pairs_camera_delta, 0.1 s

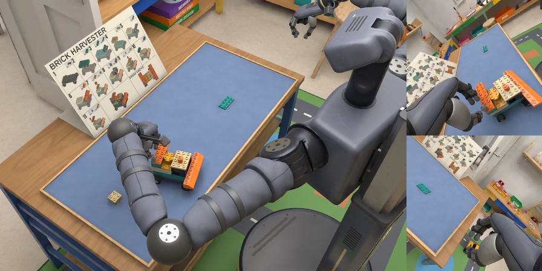R 364 -376 1532, 1 66 75, -90 -32 29, 19, tips 15 30 124, 24 64 125, 6 64 125, -10 40 66, -21 39 60. L -156 43 1230, 1 65 76, -26 74 -62, 20, tips 15 -30 124, 24 -64 125, 7 -64 125, -10 -41 64, -21 -38 59. Base. Camera 1859, 0 -65 -76

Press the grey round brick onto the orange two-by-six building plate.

R: position x=+0 y=+0 z=+0 grip=-1 thumb thumb_x=+0 thumb_y=+0 thumb_z=+0 index index_x=+0 index_y=+0 index_z=+0 middle middle_x=+0 middle_y=-1 middle_z=+0 ring ring_x=+0 ring_y=+0 ring_z=+0 little little_x=+1 little_y=+0 little_z=-1 | L: position x=-3 y=+7 z=-7 rotation rx=+0.0 ry=-1.3 rz=-1.5 grip=+20 thumb thumb_x=+0 thumb_y=+14 thumb_z=+1 index index_x=+0 index_y=-13 index_z=+0 middle middle_x=+0 middle_y=-13 middle_z=+0 ring ring_x=+0 ring_y=-1 ring_z=+1 little little_x=+0 little_y=+0 little_z=+0 | base forward=+0 left=+0 turn_left=+0.0
